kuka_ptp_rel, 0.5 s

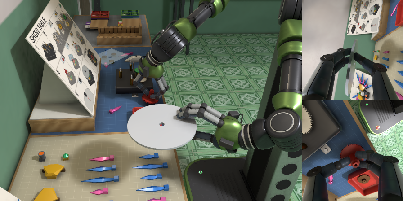R joints -42 7 64 -43 -64 -90, 434 12 28, 0 0 -100, -86 50 0, 8, tips 0 -12 128, 12 14 131, -12 13 130. L joints 66 -13 77 61 -80 -115, 384 336 177, 88 -45 17, 15 -8 -98, 0, tips 0 9 144, 12 -7 146, -12 -6 146. Torso joints 825. Base. Camera 528 928 625, -9 -83 -56, -100 9 2

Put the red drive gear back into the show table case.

R: PTP_REL {A1 7.23, A2 -5.59, A3 20.59, A4 5.29, A5 -7.27, A6 -16.31}
R: GRIP(0.0)
R: SET_thumb({thumb_x 0.0, thumb_y -0.1, thumb_z 1.0})
R: SET_index({index_x 0.0, index_y -1.1, index_z -0.4})
R: SET_middle({middle_x 0.0, middle_y -1.3, middle_z 0.0})
L: PTP_REL {A1 -0.13, A2 0.04, A3 -0.04, A4 0.01, A5 0.11, A6 0.07}
